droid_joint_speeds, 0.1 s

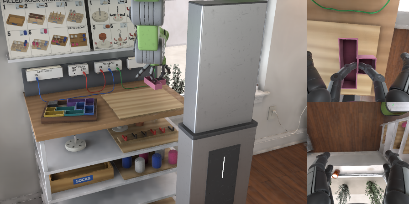R joints 43 67 -13 51 132 131 0, 537 -616 1047, 0 0 -100, 0 100 0, 126, tips 18 -74 147, 18 74 147, -18 74 147, -18 -74 147. L joints -30 15 51 28 142 103 -90, 582 -61 942, 18 1 -98, 5 -100 0, 126, tips 18 98 131, 18 -104 128, -18 -7 146, -18 7 146. Torso joints 813. Base. Camera -1078 690 1591, 84 -37 -40, -40 -91 1

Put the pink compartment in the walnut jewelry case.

[0.00, 0.02, -0.01, -0.03, 0.02, -0.03, 0.02, 0.00, 0.000, 0.000, 0.000, 0.000, 0.000, 0.000, 0.000, 0.000, 0.000, 0.000, 0.000, 0.000, 0.33, -0.41, 0.30, 0.23, -0.10, 0.18, 0.05, 0.00, 0.000, 0.000, 0.000, 0.000, 0.000, 0.000, 0.000, 0.000, 0.000, 0.000, 0.000, 0.000, 0.000, 0.000, 0.000, 0.00]
